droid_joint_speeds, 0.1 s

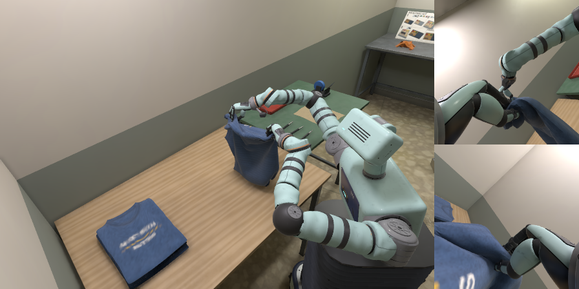R joints 51 101 -15 112 86 -67 65, 557 -395 356, 46 -3 -89, 88 -7 47, 5, tips 10 20 104, 18 36 103, 3 39 106. L joints 114 26 -64 110 49 -60 91, 394 -241 370, 34 -61 -72, -34 64 -69, 1, tips 18 -28 105, 18 -43 106, 3 -39 105. Torso joints 188. Base. Camera 519 679 1027, 9 -79 -61, -100 -6 -7

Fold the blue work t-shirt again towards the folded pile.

[-0.36, 1.23, -0.06, -0.06, 0.20, 1.18, -0.04, 1.00, 0.000, 0.000, 0.000, 0.000, 0.000, 0.000, 0.000, 0.000, 0.000, 0.30, -0.17, 0.23, -0.30, 0.17, 0.14, -0.13, 1.00, 0.000, 0.000, 0.000, 0.000, 0.000, 0.000, 0.000, 0.000, 0.000, 0.001, 0.000, 0.000, 0.00]
